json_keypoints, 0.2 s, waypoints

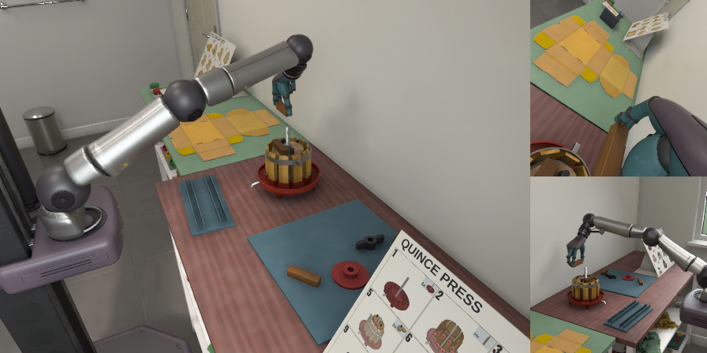R 716 185 261, 7 3 -100, 3 100 3, 82, tips 15 -4 125, 23 95 127, 6 92 126, -10 42 56, -22 42 51. Base. Camera 228 -892 736, 30 79 -53, 92 -39 -5
{"arm": {"points": [707.7, 182.3, 380.4, 714.0, 134.4, 259.3, 717.5, 236.3, 262.2], "thumb": [14.7, -3.5, 125.3], "index": [23.5, 94.7, 127.4], "middle": [6.3, 92.3, 125.6], "ring": [-10.2, 42.5, 56.2], "little": [-21.8, 41.9, 51.2]}, "base": [0.0, 0.0, 0.000]}

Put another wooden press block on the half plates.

{"arm": {"points": [708.2, 182.5, 380.3, 714.7, 141.9, 259.5, 717.7, 228.9, 261.8], "thumb": [14.8, 6.9, 127.0], "index": [23.5, 92.9, 127.9], "middle": [6.3, 87.8, 125.3], "ring": [-10.5, 42.0, 55.7], "little": [-21.2, 41.0, 51.9]}, "base": [10.2, -44.1, 0.000]}
